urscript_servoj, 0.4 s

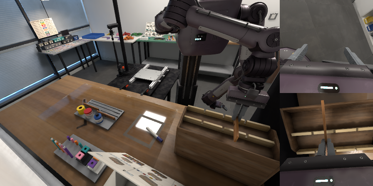R joints 107 -4 -115 77 -71 12 14, 524 42 1156, 16 -7 -98, -41 -91 0, 5. L joints 19 8 -124 50 -68 -44 125, 18 272 723, -20 66 -72, 71 61 36, 110. Torso joints 944. Base. Camera 906 -270 1576, -79 -13 -60, -9 99 -10
servoj([1.8645, -0.0623, -2.0086, 1.3360, -1.2351, 0.2121, 0.2422]) # right
rq_move(243) # right
servoj([0.3268, 0.1393, -2.1646, 0.8672, -1.1801, -0.7628, 2.1753]) # left
rq_move(0) # left
set_torso([0.944])
set_base([0.000, 0.000, 0.0000])

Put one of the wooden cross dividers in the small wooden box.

servoj([1.8593, -0.0822, -2.0117, 1.3057, -1.2355, 0.2196, 0.2343]) # right
rq_move(254) # right
set_base([0.000, 0.000, -0.0001])
